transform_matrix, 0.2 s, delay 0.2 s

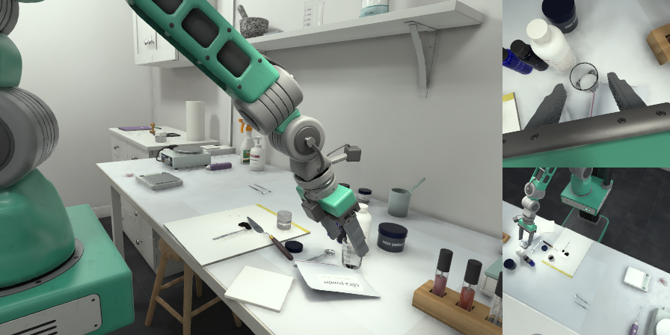R 591 -144 63, 55 -10 -83, -17 -98 0, 67. Camera 84 -476 348, 59 77 -24, 80 -60 4
matrix: 0.818 -0.174 0.548 0.591 -0.145 -0.985 -0.096 -0.144 0.556 -0.001 -0.831 0.063; gripper: 0.067

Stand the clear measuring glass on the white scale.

matrix: 0.820 -0.173 0.546 0.609 -0.145 -0.985 -0.095 -0.147 0.554 -0.001 -0.833 0.036; gripper: 0.057
